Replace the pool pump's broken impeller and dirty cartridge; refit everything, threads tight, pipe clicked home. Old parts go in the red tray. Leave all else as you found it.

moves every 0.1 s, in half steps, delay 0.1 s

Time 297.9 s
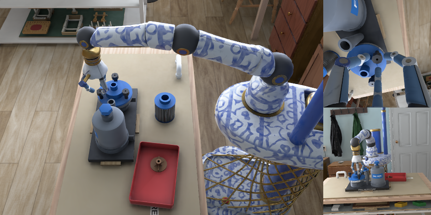C552 R442727455500600500437500578048t500468646i528515646m473517646e521653440

R510438474500554500500
R513444462500576500500t500499500
R514450458499586498500
R515452455499590498500
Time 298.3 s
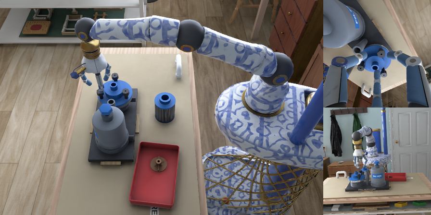C552 R443715450500600500470500595055t500465647i531517646m469518647e524647436

R515456455500592500500
R516458453500594500500
R515466451498590501500
R515474449497590499500
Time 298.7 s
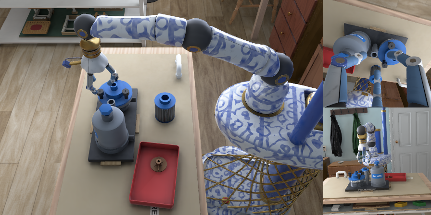C552 R447705440500600500538500592056t500464647i531517646m469518647e528642429

R517482444499592498500
R519488441499592498500
R519492441500588500500
R519498443499584498500
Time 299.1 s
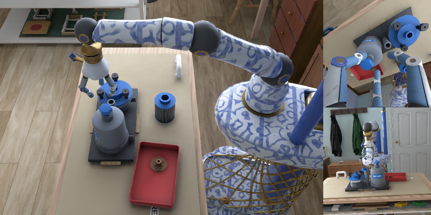C552 R450701428500600500589500546056t500464647i531517646m469518647e532638421

R514500453499568498500e512506454
R511502469499548498500e505528437
R506500481500526500500e500532448
R501498489e499518477
